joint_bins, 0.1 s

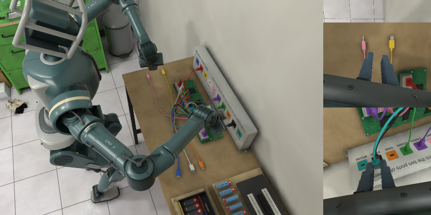R joints 103 65 -106 96 -95 51 -146, 579 -331 153, 55 17 -82, -5 98 17, 15. L joints 110 17 -117 107 -89 84 -18, 428 101 100, 19 33 -92, 96 -27 10, 17. Torso joints 342. Base. Camera 158 -799 1112, 19 53 -82, 94 -33 0

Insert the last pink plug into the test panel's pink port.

124 128 126 123 121 125 126 0 124 121 125 121 133 134 136 40 128 128 128 128
